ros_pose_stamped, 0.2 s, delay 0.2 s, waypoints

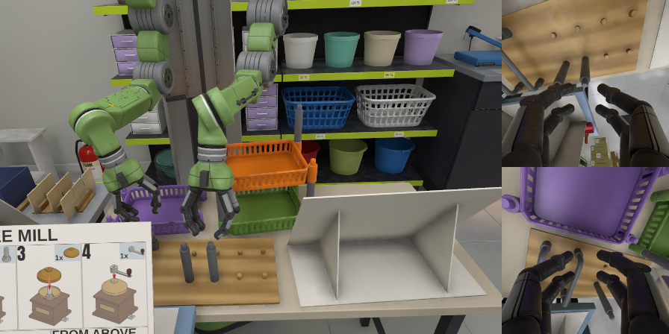R 330 -290 111, 10 25 -96, 0 97 25, 34, tips 18 -25 146, 18 25 146, -18 25 147, -18 -25 147. L 520 -167 155, 27 -20 -94, 60 80 0, 34, tips 19 25 146, 18 -25 146, -18 -25 146, -18 25 146. Base. Camera 1055 -283 613, -80 33 -50, 39 92 -3
right_pose: {position: {x: 0.3298, y: -0.2902, z: 0.1113}, orientation: {x: 0.008, y: 0.991, z: 0.125, w: 0.048}}
right_gripper: {position: 0.0341}
right_thumb: {thumb_x: 0.0181, thumb_y: -0.0250, thumb_z: 0.1462}
right_index: {index_x: 0.0184, index_y: 0.0251, index_z: 0.1462}
right_middle: {middle_x: -0.0184, middle_y: 0.0252, middle_z: 0.1466}
right_ring: {ring_x: -0.0184, ring_y: -0.0250, ring_z: 0.1468}
left_pose: {position: {x: 0.5198, y: -0.1665, z: 0.1548}, orientation: {x: 0.309, y: 0.936, z: -0.053, w: 0.162}}
left_gripper: {position: 0.0342}
left_thumb: {thumb_x: 0.0187, thumb_y: 0.0250, thumb_z: 0.1460}
left_index: {index_x: 0.0184, index_y: -0.0252, index_z: 0.1464}
left_middle: {middle_x: -0.0184, middle_y: -0.0249, middle_z: 0.1462}
left_ring: {ring_x: -0.0184, ring_y: 0.0245, ring_z: 0.1463}
base: {forward: 0.0000, left: 0.0000, turn_left: 0.000}

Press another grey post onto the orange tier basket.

right_pose: {position: {x: 0.3291, y: -0.2897, z: 0.1120}, orientation: {x: 0.009, y: 0.991, z: 0.123, w: 0.048}}
right_gripper: {position: 0.0346}
right_thumb: {thumb_x: 0.0181, thumb_y: -0.0250, thumb_z: 0.1467}
right_index: {index_x: 0.0184, index_y: 0.0260, index_z: 0.1463}
right_middle: {middle_x: -0.0184, middle_y: 0.0258, middle_z: 0.1467}
right_ring: {ring_x: -0.0184, ring_y: -0.0250, ring_z: 0.1469}
left_pose: {position: {x: 0.5208, y: -0.1691, z: 0.1488}, orientation: {x: 0.309, y: 0.935, z: -0.055, w: 0.165}}
left_gripper: {position: 0.0339}
left_thumb: {thumb_x: 0.0187, thumb_y: 0.0251, thumb_z: 0.1460}
left_index: {index_x: 0.0184, index_y: -0.0260, index_z: 0.1464}
left_middle: {middle_x: -0.0184, middle_y: -0.0236, middle_z: 0.1462}
left_ring: {ring_x: -0.0184, ring_y: 0.0248, ring_z: 0.1464}
base: {forward: 0.0003, left: -0.0008, turn_left: 0.001}
